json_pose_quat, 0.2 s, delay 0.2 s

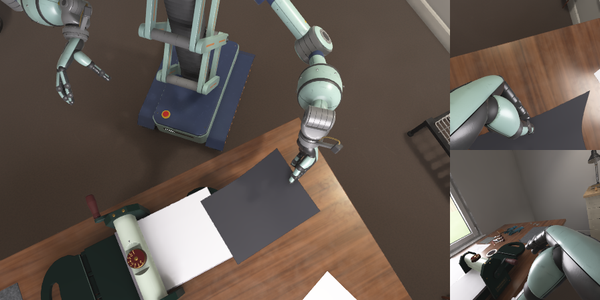R 563 -48 1063, 47 68 -57, 87 -48 14, 96, tips 15 -12 123, 21 106 124, 4 106 125, -13 107 122. L 599 573 933, 81 -28 -52, 40 -40 83, 0, tips 15 -39 125, 18 -51 125, 6 -45 63, -10 -43 55. Camera 873 451 1908, -29 -9 -95, -31 95 0
{"right": {"position": [0.563, -0.048, 1.063], "rotation": [0.179, -0.747, -0.477, -0.428], "gripper": 0.096, "thumb": [0.015, -0.012, 0.123], "index": [0.021, 0.106, 0.124], "middle": [0.004, 0.106, 0.125], "ring": [-0.013, 0.107, 0.122]}, "left": {"position": [0.599, 0.573, 0.933], "rotation": [0.360, 0.767, 0.415, 0.333], "gripper": 0.000, "thumb": [0.015, -0.039, 0.125], "index": [0.018, -0.051, 0.125], "middle": [0.006, -0.045, 0.063], "ring": [-0.010, -0.043, 0.055]}}

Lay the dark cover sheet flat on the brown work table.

{"right": {"position": [0.563, -0.049, 1.063], "rotation": [0.179, -0.746, -0.477, -0.428]}, "left": {"position": [0.546, 0.640, 0.893], "rotation": [0.362, 0.765, 0.416, 0.332], "thumb": [0.016, -0.055, 0.120], "index": [0.019, -0.037, 0.120]}}
